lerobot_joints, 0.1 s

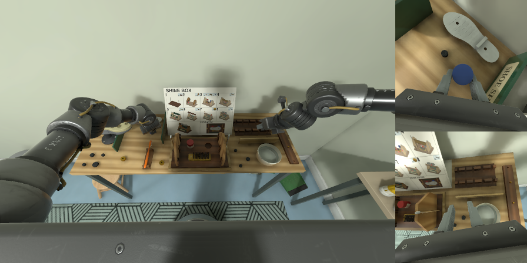R joints 98 53 -118 120 -50 -30 -41, 538 -314 1044, 49 9 -87, 17 -99 0, 30. L joints 73 15 -125 55 -42 -24 -13, 683 294 837, 46 27 -85, 50 -86 0, 39. Torso joints 872. Base. Camera 124 -1 1564, 60 -1 -80, -1 -100 0
{"right_j1.pos": 98.3, "right_j2.pos": 52.8, "right_j3.pos": -117.8, "right_j4.pos": 120.0, "right_j5.pos": -49.8, "right_j6.pos": -29.7, "right_j7.pos": -41.0, "right_grip.pos": 27, "left_j1.pos": 73.4, "left_j2.pos": 15.3, "left_j3.pos": -124.5, "left_j4.pos": 55.3, "left_j5.pos": -41.7, "left_j6.pos": -24.4, "left_j7.pos": -13.3, "left_grip.pos": 35, "t1.pos": 871.9, "forward.pos": 0.0, "left.pos": 0.0, "turn_left.pos": 0.0}

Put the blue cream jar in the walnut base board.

{"right_j1.pos": 98.3, "right_j2.pos": 52.8, "right_j3.pos": -117.8, "right_j4.pos": 120.1, "right_j5.pos": -49.8, "right_j6.pos": -29.7, "right_j7.pos": -41.0, "right_grip.pos": 27, "left_j1.pos": 75.7, "left_j2.pos": 16.7, "left_j3.pos": -123.6, "left_j4.pos": 59.3, "left_j5.pos": -44.2, "left_j6.pos": -25.5, "left_j7.pos": -12.0, "left_grip.pos": 30, "t1.pos": 872.1, "forward.pos": 0.1, "left.pos": 0.0, "turn_left.pos": 0.0}
